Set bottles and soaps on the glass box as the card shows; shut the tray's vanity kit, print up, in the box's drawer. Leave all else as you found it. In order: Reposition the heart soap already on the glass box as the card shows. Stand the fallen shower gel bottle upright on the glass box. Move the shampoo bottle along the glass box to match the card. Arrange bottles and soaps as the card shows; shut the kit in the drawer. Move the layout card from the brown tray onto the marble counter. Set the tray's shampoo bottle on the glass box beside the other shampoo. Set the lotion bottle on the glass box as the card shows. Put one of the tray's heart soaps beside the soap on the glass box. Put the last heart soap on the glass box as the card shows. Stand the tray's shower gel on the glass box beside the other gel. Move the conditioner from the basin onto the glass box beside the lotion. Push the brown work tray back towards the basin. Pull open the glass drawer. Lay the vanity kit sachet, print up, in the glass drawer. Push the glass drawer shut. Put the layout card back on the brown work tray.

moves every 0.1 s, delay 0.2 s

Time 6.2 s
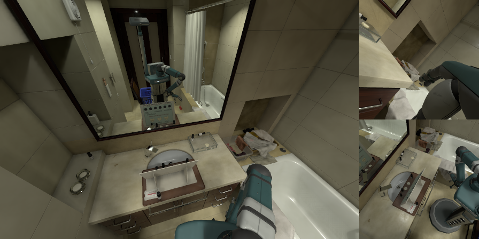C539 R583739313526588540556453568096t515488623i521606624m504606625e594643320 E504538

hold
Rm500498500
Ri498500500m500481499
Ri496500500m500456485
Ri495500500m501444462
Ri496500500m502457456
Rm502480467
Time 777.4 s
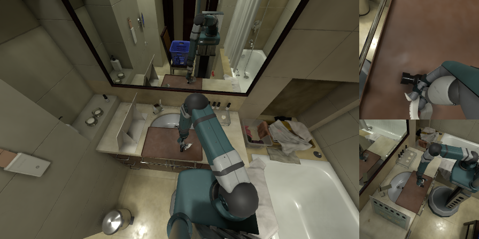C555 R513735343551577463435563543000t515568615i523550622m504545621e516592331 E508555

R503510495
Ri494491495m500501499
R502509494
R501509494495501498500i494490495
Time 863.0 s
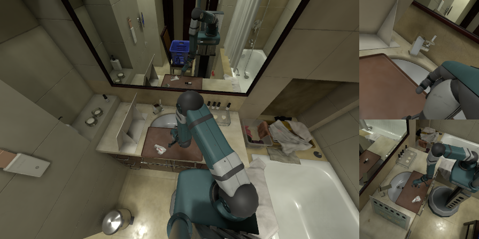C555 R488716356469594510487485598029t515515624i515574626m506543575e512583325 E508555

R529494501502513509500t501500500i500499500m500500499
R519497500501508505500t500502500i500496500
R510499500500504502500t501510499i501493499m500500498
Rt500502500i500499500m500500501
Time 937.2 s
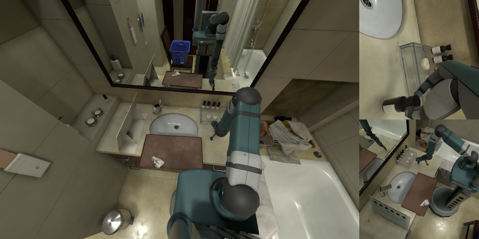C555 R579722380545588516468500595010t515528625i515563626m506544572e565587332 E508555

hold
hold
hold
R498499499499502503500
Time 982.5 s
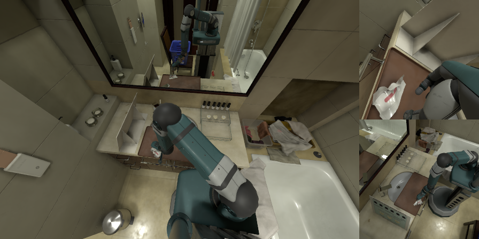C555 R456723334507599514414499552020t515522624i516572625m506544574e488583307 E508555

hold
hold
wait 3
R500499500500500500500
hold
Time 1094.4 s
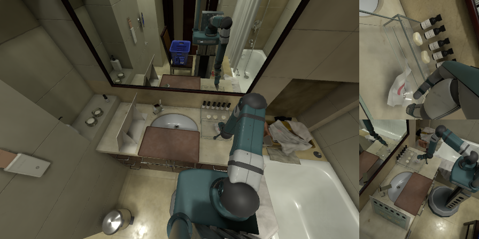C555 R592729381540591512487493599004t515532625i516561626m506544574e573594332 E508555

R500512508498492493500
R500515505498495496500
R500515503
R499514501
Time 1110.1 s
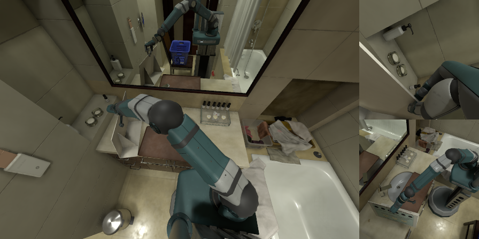C555 R399656369493591541406481527000t514536624i517549625m507545563e491567297 E508555

R521488477486512506500
R524492482486513506500
R528496487487514507500
R531498493487515507500t504512497i501496498
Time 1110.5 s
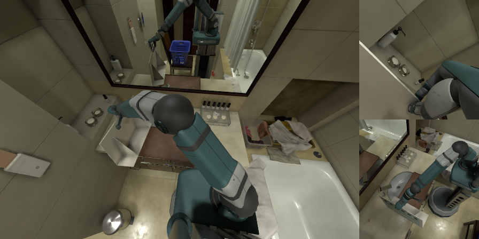C555 R407652359490597523414479547000t514536624i517549625m507545563e497557292 E508555

R534500497488516507500
R537502500488516507500
R538504503489517506500
R538504505490517506500
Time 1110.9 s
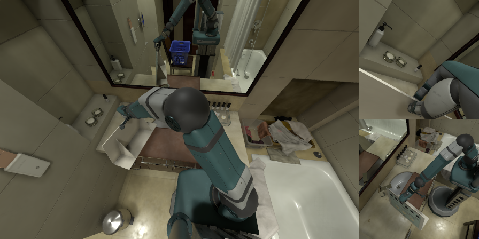C555 R421652356483598509430481568000t514537625i517549625m507545563e505550290 E508555

R539505507490517507500
R540505507491518507500
R540505508491518507500
R540506509491518507500t505512496i500496498
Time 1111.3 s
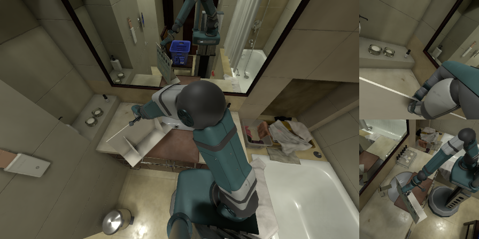C555 R439654358472596500454487588000t514537625i517549625m507545563e512546290 E508555

R540507510492518507500
R540507510493518507500
R539507510493518507500
R538506509493517507500
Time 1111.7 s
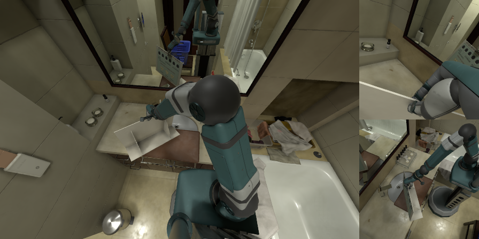C555 R453657362463593498477493597000t514537625i517549625m507545563e517544291 E508555

R536506509494516507500
R532506508495514506500
R529506508496513506500
R524505507497511505500
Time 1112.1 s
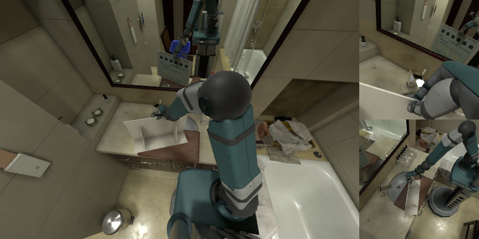C555 R468660366452588500503502600000t515536625i517549625m507545563e522544293 E508555

R520504505497509504500
R516502504498507503500
R513501503498506502500
R509501502t504513495i500497498
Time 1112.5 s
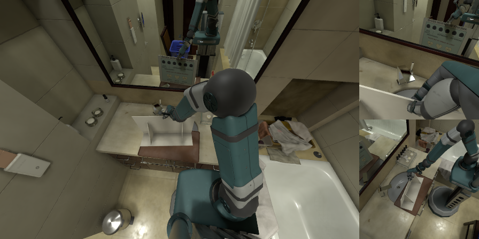C555 R475662368447585503515506599000t515536625i517549625m507545563e524544294 E508555

R505500501499502501500
R503500501
hold
hold
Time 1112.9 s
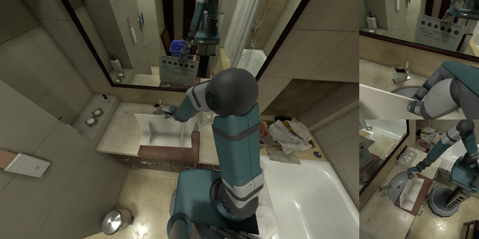C555 R478662368446584504519507598000t515537624i517549625m507545563e525544295 E508555

hold
R501505499
R502511499500501501500
R503515499
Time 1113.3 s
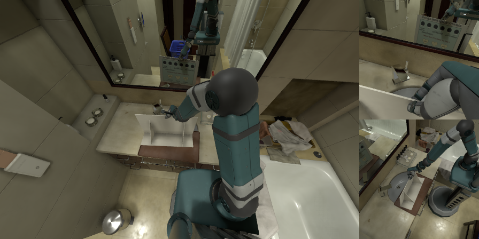C555 R478663368446584504519507598000t515537624i517549625m507545563e525544295 E508555

R503516499
R502514495
R502512490
R501509483500499500500
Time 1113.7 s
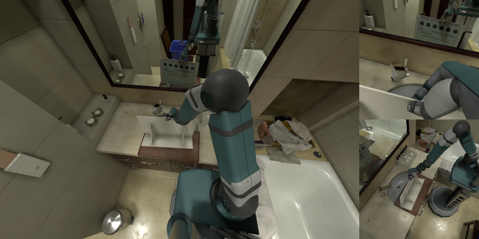C555 R479670368446584505520507598000t516537624i517549625m507545563e523547299 E508555

R500507478500498500500
R499506477500497500500
R499506479
R500506482500498500500
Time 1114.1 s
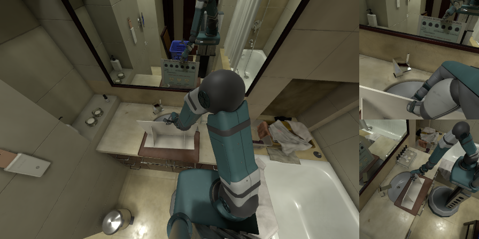C555 R479673360445584504517507598000t516536624i517549625m507545563e522547299 E508555

R500506485500498500500t502510497i500498499
R499504490t501504499i500499500
Rt500499500i500502501
Rt500498500i499504501
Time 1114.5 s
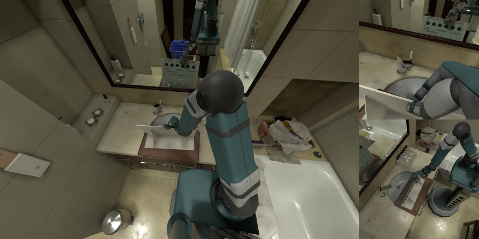C555 R479674354445584503515506599000t516535625i517549625m507545563e521547298 E508555

Rt500496499i499505501
Rt500485499i498522500m500499505
Rt499479499i498526501m500498507
Rt499479498i499519499m500498508
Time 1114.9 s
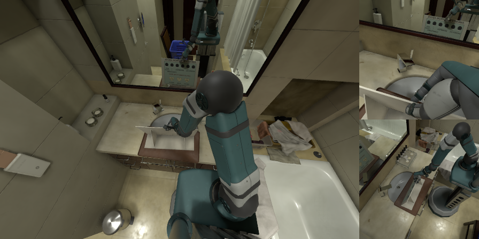C555 R479675353445584502514507599005t516529624i516554626m507545564e521547298 E508555

Rt499491499i500508499m500500506
Rt499504500i500500499m500501504
Rt500510501m500501503
hold
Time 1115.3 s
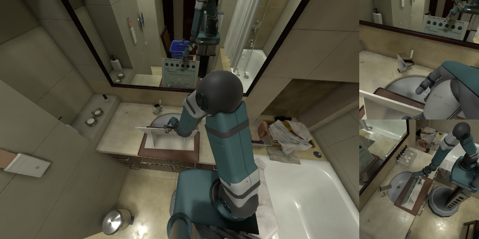C555 R478675354445584502514507599030t515512623i515573625m507543572e521547298 E508555

hold
hold
hold
hold
hold
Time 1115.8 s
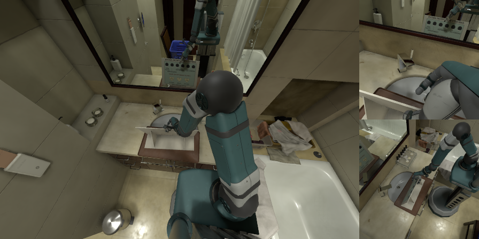C555 R478675353445584502514507599022t515521624i515572625m507544574e521547298 E508555

hold
R501493500
R502484500
R503474499
R504467499500501500500
R503463500
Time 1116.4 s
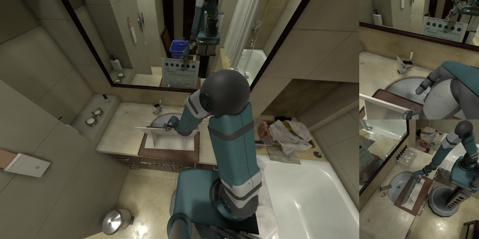C555 R479668353445584502515507599022t515521624i515572625m507544574e524543293 E508555

R501463500t500493500i500507500
R500470500
R500479500
R500490500
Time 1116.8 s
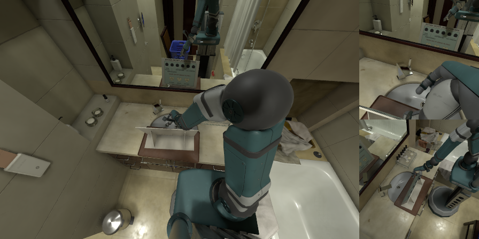C555 R480654354445584503515507599028t515517624i515577625m507544574e531536281 E508555

hold
hold
hold
hold
